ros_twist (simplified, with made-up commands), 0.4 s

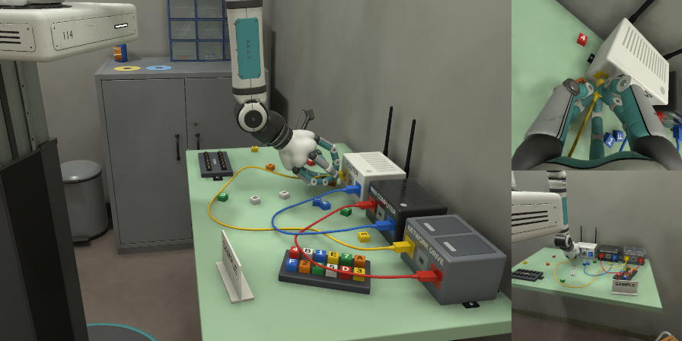R 611 270 42, 72 30 -62, 19 -95 -24, 11, tips 0 -14 146, 14 -4 141, 8 11 146, -7 10 144, -11 -4 144. Base. Camera 658 -753 472, -20 90 -39, 97 23 1

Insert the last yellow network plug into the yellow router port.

twist: {linear: {x: 0.018, y: 0.007, z: 0.006}, angular: {x: 0.00, y: 0.00, z: 0.00}}
gripper: {position: 0.000}
thumb: {thumb_x: 0.000, thumb_y: -0.009, thumb_z: 0.005}
index: {index_x: 0.014, index_y: -0.006, index_z: 0.007}
middle: {middle_x: 0.009, middle_y: 0.011, middle_z: 0.011}
ring: {ring_x: -0.009, ring_y: 0.011, ring_z: 0.011}
little: {little_x: -0.014, little_y: -0.004, little_z: 0.011}
cmd_vel: {linear: {x: -0.001, y: 0.000}, angular: {z: -0.001}}
